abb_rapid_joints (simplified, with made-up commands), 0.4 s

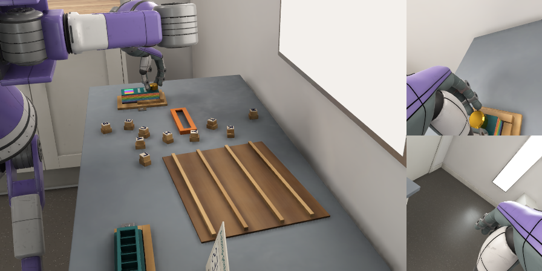R joints 154 26 -78 132 -86 100 -74, 355 -9 281, 0 0 -100, 100 0 0, 96, tips 15 -12 123, 21 106 124, 4 106 125, -13 107 122. L joints 120 91 101 121 -48 -78 -87, -268 466 56, 1 0 -100, 67 -74 0, 29, tips 16 -25 125, 24 -69 125, 7 -69 125, -10 -42 56. Torso joints 357. Base. Camera 1095 374 532, -89 16 -43, 19 98 -3
T_ROB_R: MoveAbsJ [154.3,26.1,-78.0,131.9,-86.0,100.1,-74.2], v10, fine, tool0;
T_ROB_R: g_MoveTo 96.0;
T_ROB_R: Set_thumb [14.9,-12.0,123.1];
T_ROB_R: Set_index [21.1,105.7,124.2];
T_ROB_R: Set_middle [3.9,106.3,125.3];
T_ROB_R: Set_ring [-12.5,106.7,121.6];
T_ROB_L: MoveAbsJ [120.5,90.7,100.7,121.1,-47.6,-77.6,-86.6], v10, fine, tool0;
T_ROB_L: g_MoveTo 29.2;
T_ROB_L: Set_thumb [15.7,-25.0,124.8];
T_ROB_L: Set_index [23.9,-69.1,125.2];
T_ROB_L: Set_middle [6.8,-69.4,125.3];
T_ROB_L: Set_ring [-9.8,-41.8,56.1];
Set_torso [356.9];
Set_base [0.0,0.0,0.0];

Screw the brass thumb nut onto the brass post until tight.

T_ROB_R: MoveAbsJ [154.3,26.1,-78.0,131.9,-85.9,100.1,-74.2], v10, fine, tool0;
T_ROB_L: MoveAbsJ [116.3,77.8,103.8,119.2,-68.6,-49.2,-27.9], v150, fine, tool0;
T_ROB_L: g_MoveTo 29.6;
T_ROB_L: Set_thumb [15.9,-24.8,124.8];
T_ROB_L: Set_index [23.8,-68.5,125.2];
T_ROB_L: Set_middle [6.8,-69.7,125.3];
T_ROB_L: Set_ring [-9.8,-39.8,65.8];
